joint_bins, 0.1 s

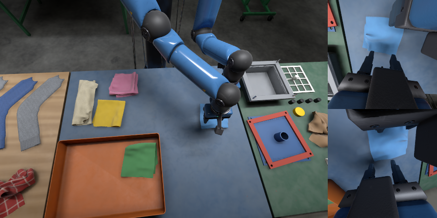R joints -45 52 37 6 -83 -137, 527 258 95, 1 15 -99, -3 99 15, 48. L joints 14 -1 122 1 -111 -16, 430 297 99, 17 3 -98, -5 -100 -4, 48. Torso joints 687. Base. Camera 738 10 704, -39 5 -92, 0 100 6

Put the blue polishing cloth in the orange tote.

127 133 122 125 124 131 136 121 127 132 125 127 137 138 128 128 128 128
